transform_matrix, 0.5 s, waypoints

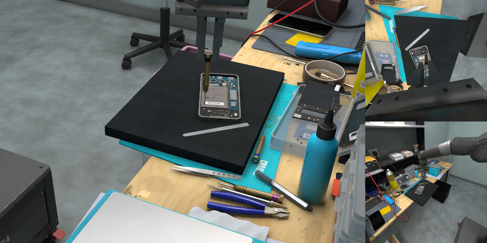R 790 30 142, -1 1 -100, -94 -34 1, 13. Camera 1056 -688 532, -32 76 -57, 91 42 4
matrix: 0.335 -0.942 -0.009 0.790 -0.942 -0.335 0.007 0.030 -0.009 0.006 -1.000 0.142; gripper: 0.013

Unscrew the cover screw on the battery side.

matrix: -0.717 -0.698 -0.008 0.788 -0.698 0.717 0.003 0.031 0.004 0.007 -1.000 0.142; gripper: 0.009
